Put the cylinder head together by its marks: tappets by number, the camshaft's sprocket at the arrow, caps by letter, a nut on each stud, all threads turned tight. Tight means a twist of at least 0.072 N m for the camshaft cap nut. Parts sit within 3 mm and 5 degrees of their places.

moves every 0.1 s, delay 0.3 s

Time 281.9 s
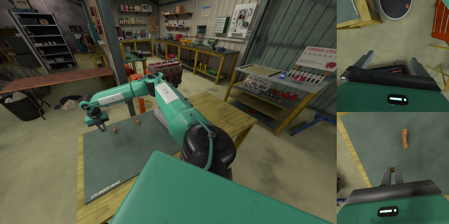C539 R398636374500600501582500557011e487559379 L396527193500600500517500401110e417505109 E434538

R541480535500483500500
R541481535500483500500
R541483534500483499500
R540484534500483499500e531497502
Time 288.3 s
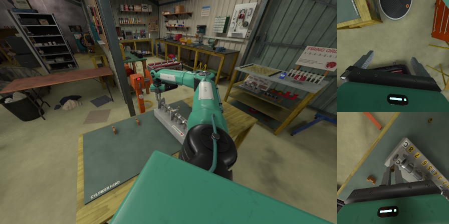C539 R480626448500600500600500491011e546559382 L395527193500600500517500401110e416505109 E434538

R499500498500552500500
R499500498500551500500
R499500498500547500500
R499500498500541500500e497497501 Le499500501
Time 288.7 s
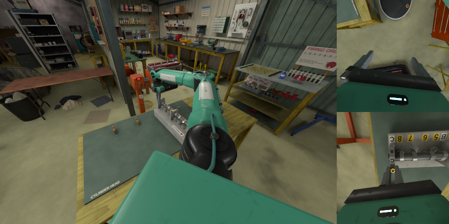C539 R481626448501600500561500421011e546560383 L395527193500600500517500401110e416505109 E434538

R498500498500530501500
R498500498500518501511
R499500498500506500500
R499499499500494500500
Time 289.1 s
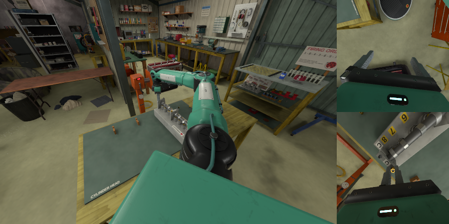C539 R481626448501600500498500400011e546560383 L395527193500600500517500401110e416505109 E434538

R501498499500473500500
R501497498500454501500
R501498498500445501500
R501498499500443500500
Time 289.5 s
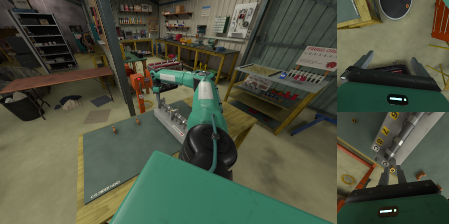C539 R480626447501600500486500401022e546559382 L395527193500600500517500401110e416505109 E434538

R500499499500443500500
R500499499500442500500
R501499498500442500500e498497500 Le499500502
R501498498501443500500
